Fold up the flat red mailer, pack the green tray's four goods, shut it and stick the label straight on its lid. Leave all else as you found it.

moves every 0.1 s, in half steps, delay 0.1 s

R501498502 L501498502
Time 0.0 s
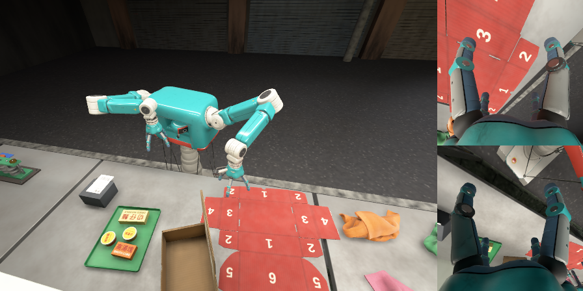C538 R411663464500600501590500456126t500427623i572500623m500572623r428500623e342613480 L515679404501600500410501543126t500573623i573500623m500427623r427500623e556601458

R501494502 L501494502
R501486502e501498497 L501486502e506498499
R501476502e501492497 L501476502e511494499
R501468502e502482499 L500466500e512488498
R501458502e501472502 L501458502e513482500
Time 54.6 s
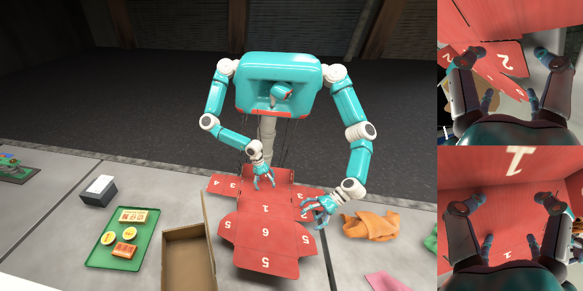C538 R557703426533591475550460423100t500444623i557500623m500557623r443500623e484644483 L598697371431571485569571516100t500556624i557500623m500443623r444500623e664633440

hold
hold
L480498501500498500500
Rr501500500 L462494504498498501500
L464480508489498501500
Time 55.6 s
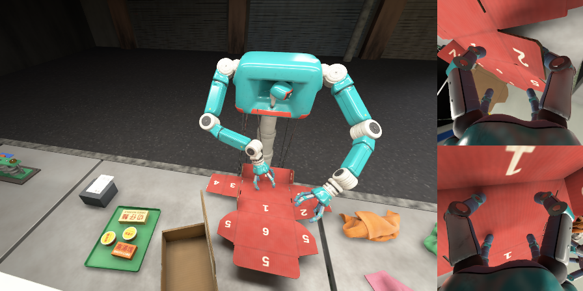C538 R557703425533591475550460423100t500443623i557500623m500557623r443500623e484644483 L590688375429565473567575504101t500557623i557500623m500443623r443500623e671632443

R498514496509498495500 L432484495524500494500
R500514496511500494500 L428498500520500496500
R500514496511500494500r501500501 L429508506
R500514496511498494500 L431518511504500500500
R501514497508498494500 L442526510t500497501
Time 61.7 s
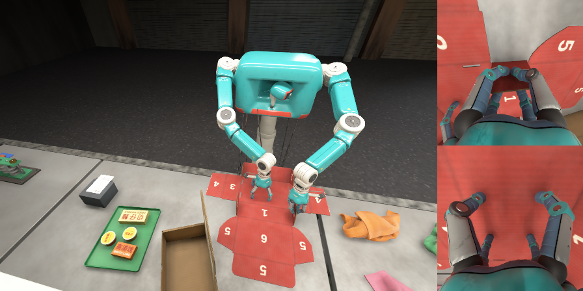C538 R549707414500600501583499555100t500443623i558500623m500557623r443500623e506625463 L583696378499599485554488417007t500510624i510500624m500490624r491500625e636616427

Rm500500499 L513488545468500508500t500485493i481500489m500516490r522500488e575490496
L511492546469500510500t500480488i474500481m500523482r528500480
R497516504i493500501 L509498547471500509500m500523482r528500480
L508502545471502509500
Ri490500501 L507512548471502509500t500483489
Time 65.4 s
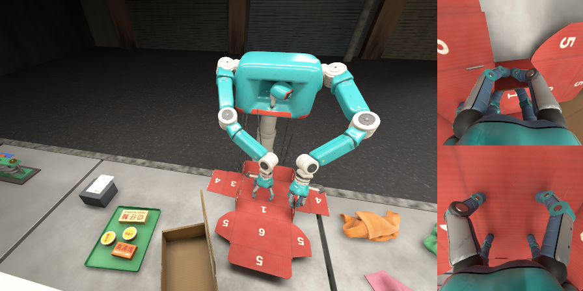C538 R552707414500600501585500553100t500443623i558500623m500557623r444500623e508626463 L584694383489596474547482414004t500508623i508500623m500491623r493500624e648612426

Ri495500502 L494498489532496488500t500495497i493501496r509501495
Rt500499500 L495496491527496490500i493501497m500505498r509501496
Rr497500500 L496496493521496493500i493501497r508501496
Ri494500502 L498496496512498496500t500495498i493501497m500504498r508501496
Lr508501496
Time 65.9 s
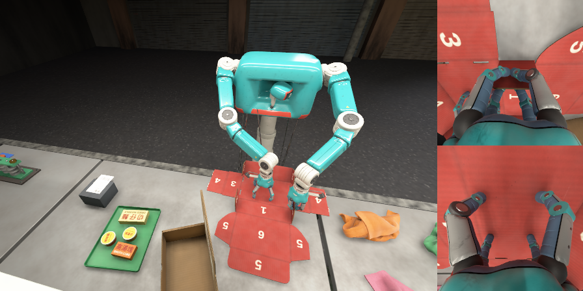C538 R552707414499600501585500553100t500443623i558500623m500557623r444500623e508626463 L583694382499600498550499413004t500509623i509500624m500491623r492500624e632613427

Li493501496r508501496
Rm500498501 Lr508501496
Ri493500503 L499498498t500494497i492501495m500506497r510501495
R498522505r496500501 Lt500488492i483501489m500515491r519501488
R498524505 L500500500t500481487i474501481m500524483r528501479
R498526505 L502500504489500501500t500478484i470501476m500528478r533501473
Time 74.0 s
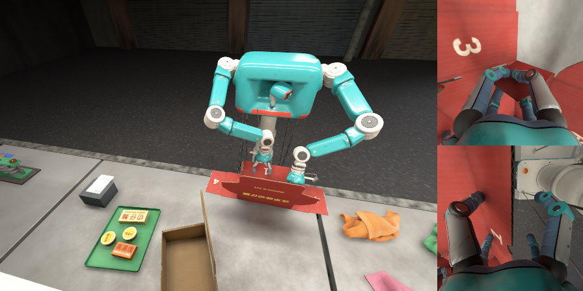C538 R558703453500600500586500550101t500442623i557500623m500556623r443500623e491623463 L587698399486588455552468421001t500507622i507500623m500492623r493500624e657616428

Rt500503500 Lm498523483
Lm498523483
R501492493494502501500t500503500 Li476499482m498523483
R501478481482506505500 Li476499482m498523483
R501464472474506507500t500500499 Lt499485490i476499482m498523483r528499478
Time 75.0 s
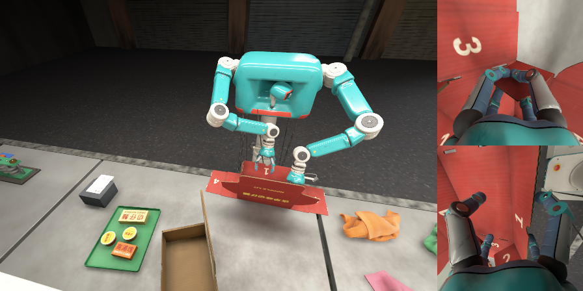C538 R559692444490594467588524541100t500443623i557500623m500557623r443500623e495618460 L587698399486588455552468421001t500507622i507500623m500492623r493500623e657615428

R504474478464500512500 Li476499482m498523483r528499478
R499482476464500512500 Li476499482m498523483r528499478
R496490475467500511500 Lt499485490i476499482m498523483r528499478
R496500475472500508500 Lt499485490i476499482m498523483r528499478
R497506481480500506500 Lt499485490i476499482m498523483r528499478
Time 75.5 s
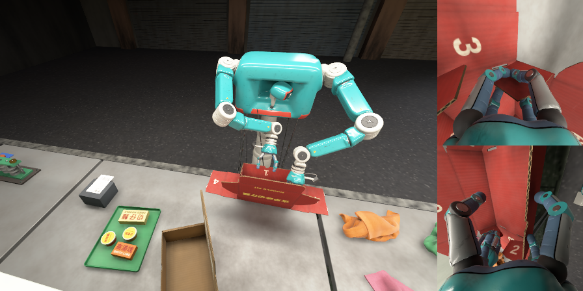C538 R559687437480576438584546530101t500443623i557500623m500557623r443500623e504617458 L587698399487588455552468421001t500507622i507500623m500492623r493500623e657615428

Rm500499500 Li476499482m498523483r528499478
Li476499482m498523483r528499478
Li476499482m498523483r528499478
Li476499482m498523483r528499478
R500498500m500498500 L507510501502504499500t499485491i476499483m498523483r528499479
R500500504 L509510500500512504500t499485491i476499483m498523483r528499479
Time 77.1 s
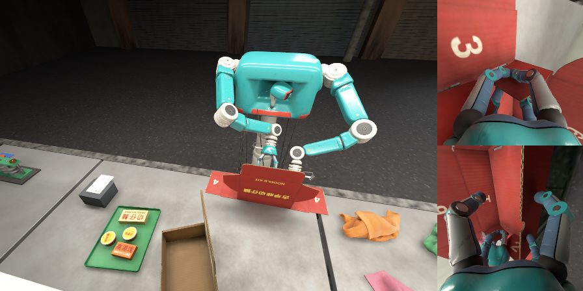C538 R558688436479572434583549527100t500443623i557500623m500557623r443500623e506618459 L586700401486575436558453433001t500507622i507500623m500492622r493500623e657627434

Rm500499501 L492508502503484496500t499485491i476499482m497523483r528499479
Lt499485490i476499482m497523483r528499478
Rm500501500 L501506502501496497500t499485490i476499482m497523483r528499478
Lt499485490i476499482m497523483r528499478
L501506502502498499500t499485491i476499482m497523483r528499479
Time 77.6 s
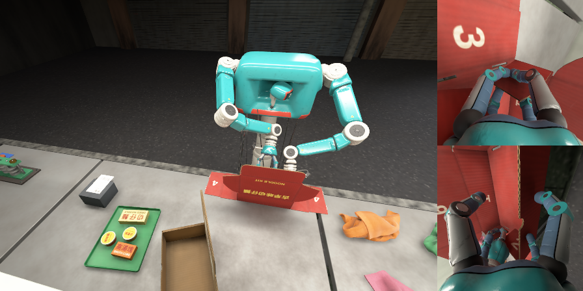C538 R558688436479572434583549527100t500443623i557500623m500556624r443500623e506618459 L584700401495575434565452441001t500507622i507500623m500492622r493500623e652630435

R500498500 L503506501503504501500t499485491i476499482m497523483r528499479
R500498496 L507506501501510502500t499485491i476499482m497523483r528499479
L512508501497516504500t499485490i476499482m497523483r528499478
L514510501496522505500t499485490i476499482m497523483r528499478
Rm500499500 L514512501493520504500t499485490i476499482m497523483r528499478
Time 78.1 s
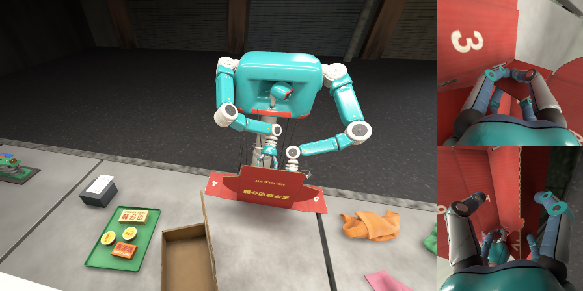C538 R558688435479572434583549527101t500443623i557500623m500558623r443500623e506618459 L585699401489574434561453437001t500507622i507500623m500492622r493500623e656629435

L510516506488510504500t499485491i476499482m497523483r528499479
R499498498 L504516507490502503500t499485491i476499482m497523483r528499479
L502512504496500500500t499485491i476498482m497523483r528499479
Lt499485490i476498482m497523483r528499478
Rm500498501 Lt499485490i476498482m497523483r528499478
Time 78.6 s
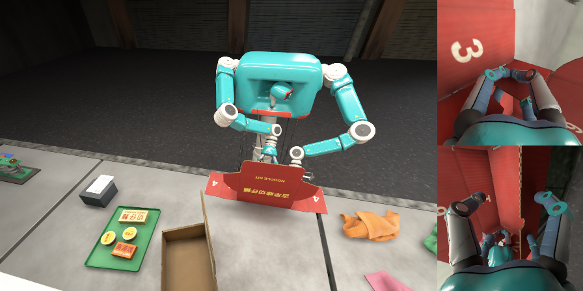C538 R558688435479572434583549527101t500443623i557500623m500558623r443500623e506618459 L586700401480569430557450435001t500507622i507500623m500492622r493500624e660629437

Lt499485490i476498482m497523483r528499478
R489492513t500495500i504500500m500504501r495500501 L503512505502500499500t499485491i476498482m497523483r528499479
R466482538 L501514506508500498500t499485491i476498482m497523483r528498479
R436482550504500498500i504500500m500504500r496500500 L501514506510500497500t499485491i476498482m497523483r528498479
R403490543508500498500e412476501 Lt499485491i476498482m497523483r528498479
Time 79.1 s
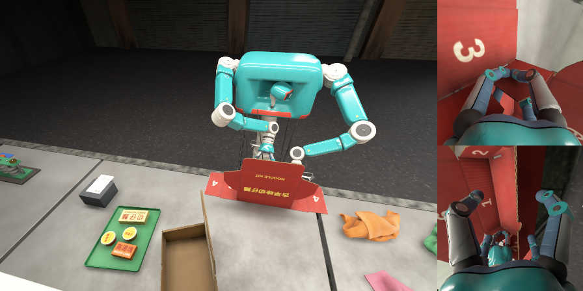C538 R553686440479572434583549527109t500439623i560500623m500561624r439500623e502617459 L586701402481572433557452433001t500507622i507500623m500492623r493500624e660629436

R380498534512502498500 L500510504t499485491i476498482m497523483r528498479
R376502532512502498500 Lt499485491i476498482m497523483r528498479
R386512533508510489500 Lt499485491i476498482m497523483r528498479
R405526534498526474500 Lt499485491i476498482m497523483r528498479
R427538534489538463500 Lt499485491i476498482m497523483r528498479
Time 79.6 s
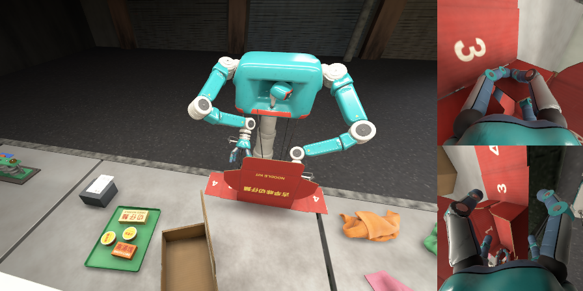C538 R523687450481579441588540526110t500438623i561500623m500562624r438500623e474610463 L586701402481572433557453433001t500507622i507500623m500492623r493500624e660629436

R448544530484542457500e433544570 Lt499485491i476498482m497523483r528498479
R461544525482544457500 Lt499485491i476498482m497523483r528498479
R464542526482544457500 Lt499485491i476498482m497523483r528498479
R465542528482544457500 Lt499485491i476498482m497523483r528498479
R464544526481544456500 Lt499485491i476498482m497523483r528498479
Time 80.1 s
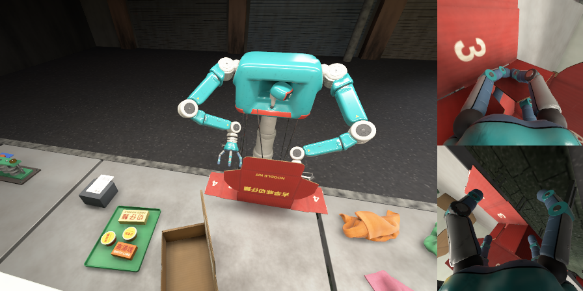C538 R509699458487575435599503483110t500438623i561500623m500562624r438500623e456622483 L586701402481572433557453433001t500507622i507500623m500492623r493500624e660629436

R466544525481546456500e476538574 Lt499485491i476498482m497523483r528498479
R466544525482546457500e485534569 Lt499485491i476498482m497523483r528498479
R467542527483544459500e488532567 Lt499485491i476498482m497523483r528498479
R468540526482540462500e492530566 Lt499486491i476498482m497523483r528498479
R473534521485534467500e496524552 Lt499486491i476498482m497523483r528498479
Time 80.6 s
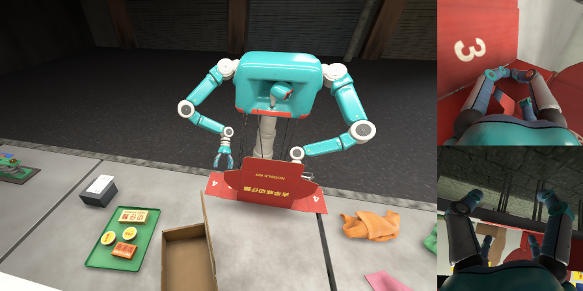C538 R500712465486567428577461449110t500438623i561500623m500562624r438500623e449632503 L586701402481572433557453433001t500507622i507500623m500492623r493500624e660629436

R481524515489526474500 Lt499486491i476498482m497523483r528498479
R489512508494516485500 Lt499486491i476498482m497523483r528498479
R495504503 Lt499486491i476498482m497523483r528498479
R498500501499500498500 Lt499486491i476498482m497523483r528498479
Lt499486491i476498482m497523483r528498479
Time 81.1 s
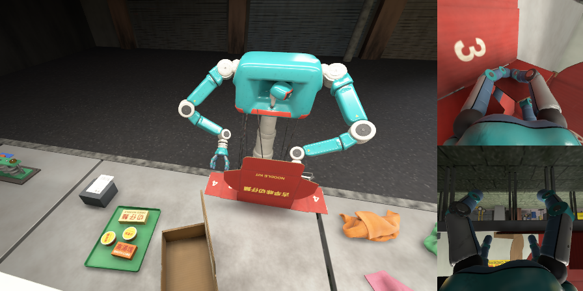C538 R496716468484564425560446441110t500438623i561500623m500562624r438500623e449636512 L586701402481572433557453433001t500507622i507500623m500492623r493500624e660629436

Lt499486491i476498482m497523483r528498479
R501510497498500501500 L502512504t499486491i476498482m497523483r528498479
R502534490492500502500 L502516504500500500500t499486491i476498482m497523483r528498479
R500540479488500502500 Lt499486491i476498482m497523483r528498479
R495526464490500503500 L503516505500500500500t500484490r527500480
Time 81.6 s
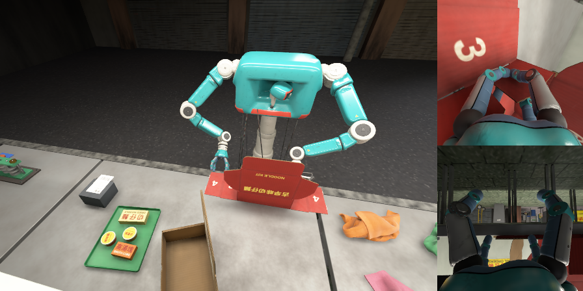C538 R496721466484561422561444444110t500438623i561500623m500562624r438500623e451638513 L586701402480571433557453433001t500507622i507500623m500492623r493500624e660629436

R491510453e512504476
R491500448498500501500e507494471
R491486462e498488479
R493464483e484480491
R494442497503494505500e470464491
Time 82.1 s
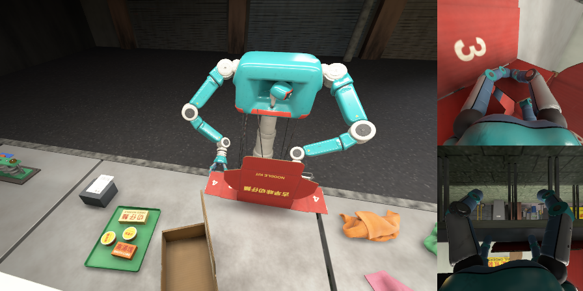C538 R494722456483558420561442446110t500438623i561500623m500562624r438500623e454639508 L586701402480572433557453433001t500507622i507500623m500492623r493500624e660629437

R494430497509484518500m500500499e465448480
R495426491519474528500e465434464 L502516504
R501420484525466534500e468422452
R507416478530460536500m500504499e475410441
R514416475532456535500m500505499e486404435
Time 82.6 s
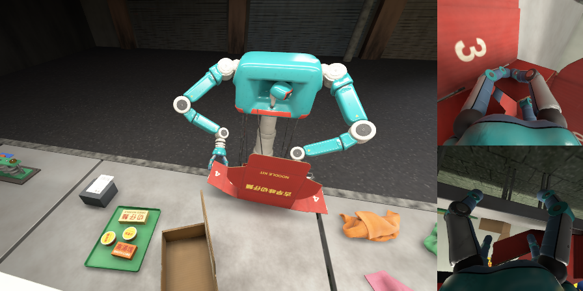C538 R493703454486567427582466454107t500438623i561500623m500558624r438500623e445624501 L586701402480572433558454433002t500507622i507500622m500492623r493500623e660629437

R520424469532454531500m500506499e498400431
R525434466533452528500
R531442461533450523500m500505499
R535450459534450521500
R534460457534448518500
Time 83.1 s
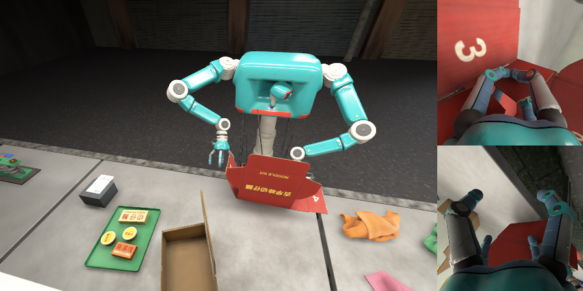C538 R499686445495584446600500491110t500438623i561500623m500562623r438500623e445598483 L586701402480572433558454433002t500507622i507500622m500492623r493500623e660629437

R531470456534446514500m500503499
R528480455532448506500
R525490457530454500500
R526494459527460495500
R529496457520466491500m500501499e566462463
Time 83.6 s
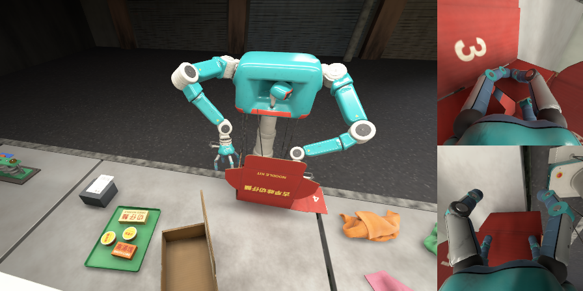C538 R507681434508596475592502539112t500438623i561500623m500563623r438500623e460574467 L586701402480572433557453433001t500507622i507500623m500492623r493500623e660629437

R533498455514472488500e536498479 Le494506501
R540506461508480485500e508536489
R548514463501492481500m500503500
R547528468499500485500
R539542475496502488500m500505500
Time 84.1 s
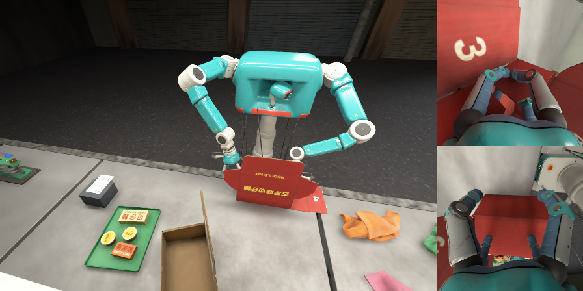C538 R518683424525596486582487555109t500438623i561500623m500560623r438500623e468575461 L586701402480572433557453433001t500507622i507500623m500492623r493500623e660628436

R523534483m500504500
R508516494497502499500
hold
Rm500498501
hold
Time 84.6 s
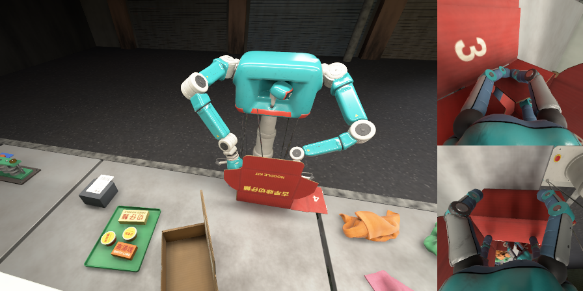C538 R522688420528595483582485555114t500438623i561500623m500565622r438500623e471582460 L586701402480572433557453433001t500507622i507500623m500492623r493500624e659628436

Rt500502500i499500500m500497501r502500500
R503504501t500505500i496500500m500494501r506500501
R506506499498502501500t500504500r506500500
R509504495496502500500t500503500i496500500m500494500r505500500
R510502493494502501500i496500500m500494500r504500500
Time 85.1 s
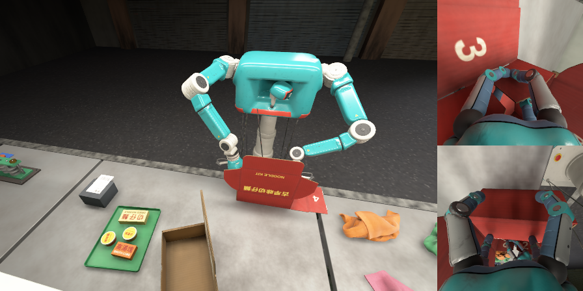C538 R522689421528594483583485554108t500442623i559500623m500563623r443500623e471583459 L586701402480572433557453433001t500507622i507500623m500492623r493500623e659628436

R508502494495502503500t500501500i495500500m500494500r505500500
R508504494496502505500t500502500i495500500m500494501r505500500
R508504494494502506500t500503500i495500500m500493501r505500500
R507504492493502504500t500503500i495500500m500493501r505500500e498516501
R506504494492502506500t500503500i495500500r505500500e495520503
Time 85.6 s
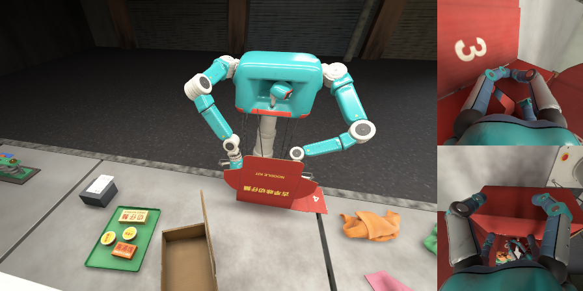C538 R525690419525594477584491554099t500445623i552500623m500557623r450500623e475583458 L586701402480572433557453433001t500507622i507500623m500492623r493500624e659628436

R503506496492504511500t500503500i495500500m500495500r505500500
R502506495491504514500t500503500i495500500m500495500r505500500
R502508495491502514500t500504500i495500500m500495500r505500500
R502508495491502514500t500504500i495500500m500494500r505500500
R500508496491502514500t500504500i495500500r505500500
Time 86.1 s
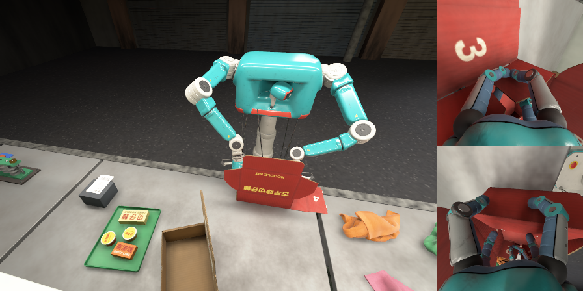C538 R525692417515594470585503552090t500450623i545500623m500553623r457500623e475587458 L586701402480572433557453433001t500507622i507500623m500492623r493500623e660628436

R497508495490502515500t500503500i499500500m500494501r505500500
R497508495490502515500t500504500i501500500m500494501r505500500
R497510495490502515500t500504500r505500500
R495510496490502515500t500505500i501500500m500495500r505500500
R495508496489502513500t500505500m500495500r505500500
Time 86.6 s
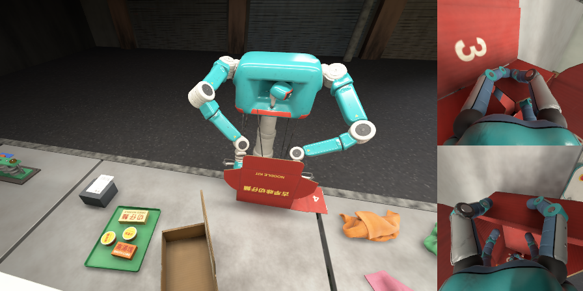C538 R525694416503592461585518549082t500456623i544500623m500551623r464500623e478591457 L586701402480572433557453433001t500506622i507500623m500492623r493500623e660628436

R495508496490502512500t500505500r505500500
R494508497492502511500t500505500m500495500r505500500
R494508497491500509500t500505500m500495500r505500500
R494506497489500510500t500505500m500495500r505500500
R494506497489500510500t500505500m500495500r505500500
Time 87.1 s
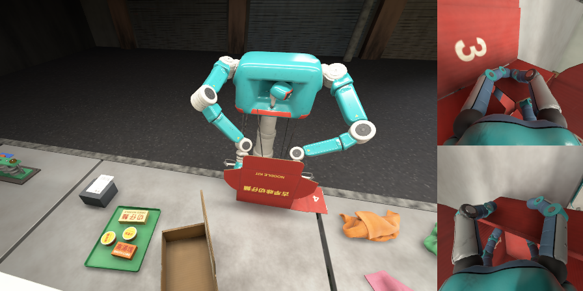C538 R523696415494588453583530547072t500463623i544500623m500549623r471500623e480595456 L586701402480572433557453433001t500507622i507500623m500492623r493500623e660628436

R495504498493500508500t500505500m500495500r505500500
R493504499496500505500t500506500m500495500r505500500
R491502500t500505500m500499500r505500500
R489502501498500501500t500506500r501500500
R489502501t500505500r501500499
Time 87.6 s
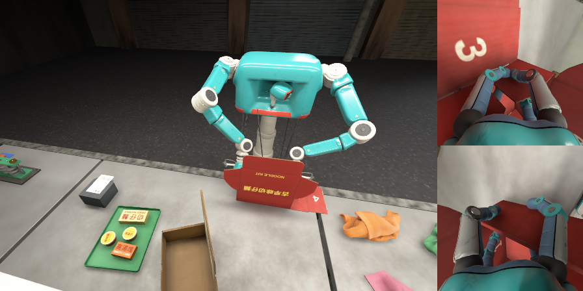C538 R522697414490585449582536545062t500471623i544500623m500547623r474500624e481597457 L586701402480572433557453433001t500506622i507500623m500492623r493500623e660628436

R489502501498502501500t500505500r501500499
R488500499t500505500
R487500500498502501500t500505500r502500499
Rt500505500
Rt500505500r502500499
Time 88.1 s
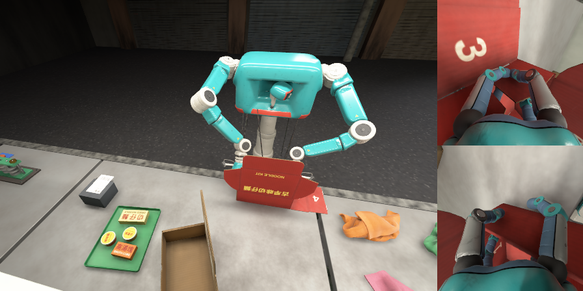C538 R520697415490584447581538544054t500479623i544500623m500547623r471500624e480598457 L586701402480572433557453433001t500506622i507500623m500492623r493500624e660628436

Rt500505500r502500499
Rt500505500
Rt500505500r502500500
Rt500506500r501500500
Rt500506500
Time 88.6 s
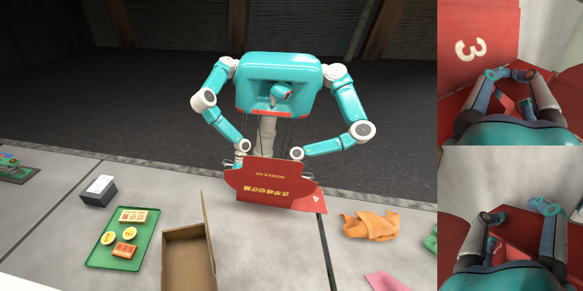C538 R520697415489584447581538544047t500487623i544500623m500547623r469500624e480598457 L586701402480572433557453433001t500506622i507500623m500492623r493500624e660628436

Rt500506500
Rt500508495i487500498m500486499r514500495
Rt500518487i468500491m500466492r532500485
R497498499500500500500t500527476i455500479m500453480r544500470
Rt500527476i464500480m500458481r544500469
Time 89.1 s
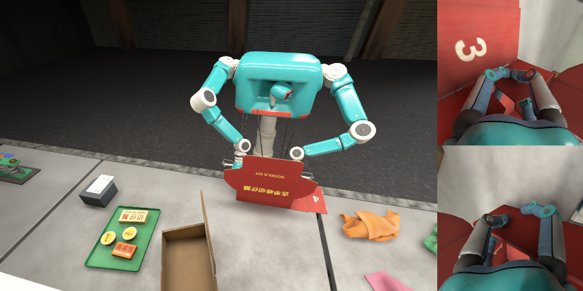C538 R519697415489584447582538544034t500492622i532500621m500540622r472500623e479598457 L586701402480572433557453433001t500506622i507500623m500492623r493500624e660628436

R498500501i482500491m500461482
Rt500525478i493500498m499467485
Rt500521482i495500500m499485494r534499476
R503498501501500502500t500516488i502500503m499498501r526497484
Rt500514490i504500504m499501502r523496487
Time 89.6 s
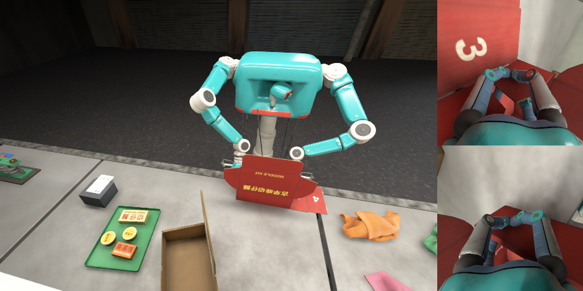C538 R519698415489584447582538544011t500496620i508500613m500520618r481500620e479598458 L586701402480572433557453432001t500506622i507500623m500492623r493500624e660628436

Ri504500503m499501501r523495486
Rt500519485i498500499m499494498r527495482
Rt500521482i492500494m499488495r531494478
Rt500519484m499489495r530493479
R501504502t500514490i502500501m498499500r523491486e508504498
R497510506500502500500t499509495i511500505m498509503r515489492
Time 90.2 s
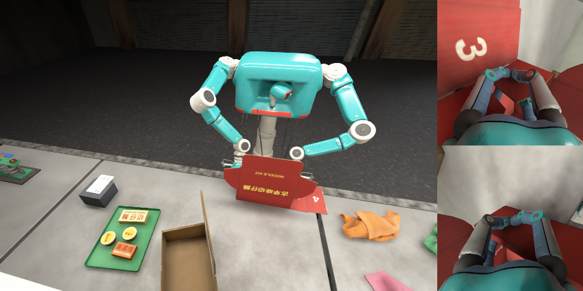C538 R519698415489584447581538544011t500496619i509500614m500521619r481500620e479598457 L586701402480572433557453432001t500506622i507500623m500492623r493500624e660628436

R493516508t499505497i516500507m498515504r510490495
R491522509500504500500t499503498i516500506m498516503r507492497
R489526508t500502499i513500503m500504500r506495498
R485522506t499500500i509500502m500501500r505495499
R484520504i507500501m500501500r504496499
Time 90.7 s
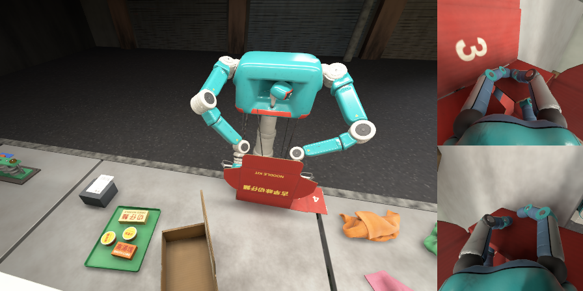C538 R518701416489584446582538543025t500496619i526500621m500535622r477500621e479601458 L586701402480572433557453432001t500506622i507500623m500492623r493500624e659628436

R483520502t500499501i506500501m500503500r505497499
R483516502t500498501m500504500r505500499
Ri504500500r504500499
Ri503500500m500503500
hold
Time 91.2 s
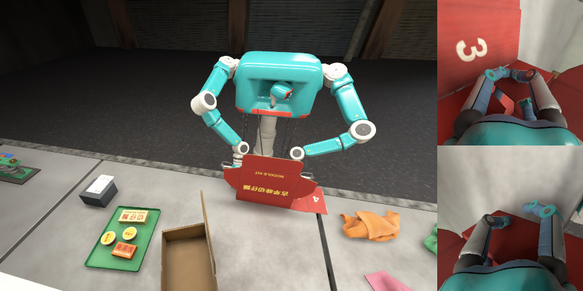C538 R518703416489584447582537543029t500495620i534500622m500537622r474500622e479602458 L586701402480572433557453432001t500506622i507500623m500492623r493500624e659628436

Rt500499500
Rr505500499
R499500498500500500500 L499498498500500500500
hold
R497500499t500502500i499500500m500499500r506500499 L499500498
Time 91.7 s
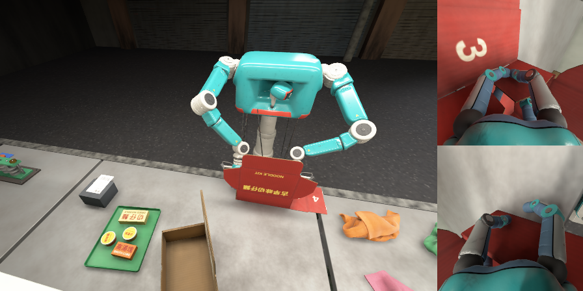C538 R518703416489585449583536543031t500494620i536500622m500539622r475500622e480601458 L586701402479572434557454432001t500507622i507500623m500492623r493500624e660628436

hold
hold
R491506500496500502500t500502500i498500500m500498500r505500499
R484514499495500503500
Rt500502500
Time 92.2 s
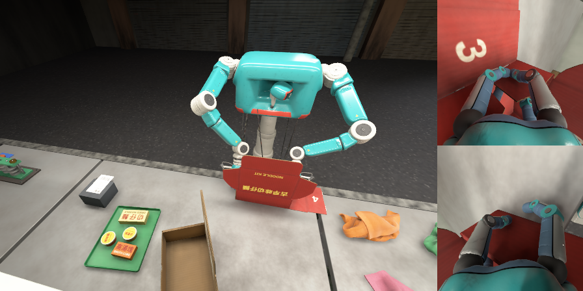C538 R518703416489584447582538543029t500495621i535500622m500537622r477500622e479602458 L586701402479572433557454432001t500507622i507500623m500492623r493500624e660628436

R485512501
hold
hold
R489510501t500504498i495500499m500495499r509500497 L503480505t500488492i481500487m500518488r522500486
R489508501t500513491i480500494m500480494r523500489 L505458513t500496498i493500497m500507497r508500496
